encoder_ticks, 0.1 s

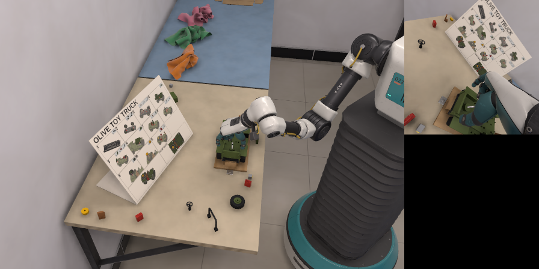R joints 34 2 95 -28 -101 34, 532 -329 904, -8 -5 -100, 67 -74 -2, 51, tips 15 2 124, 15 92 125, 6 44 74, -10 40 66, -22 39 59. Torso joints 310. Base. Camera 1174 362 1877, -43 -58 -70, -80 60 -1
2430,2075,3132,1734,901,2435,51,15,2,124,15,92,125,6,44,74,-10,40,66,-22,39,59,310,0,0,2048

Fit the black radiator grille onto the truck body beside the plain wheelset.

2447,2096,3147,1755,873,2417,43,15,7,124,15,86,125,6,44,74,-10,40,66,-21,39,59,310,0,0,2048
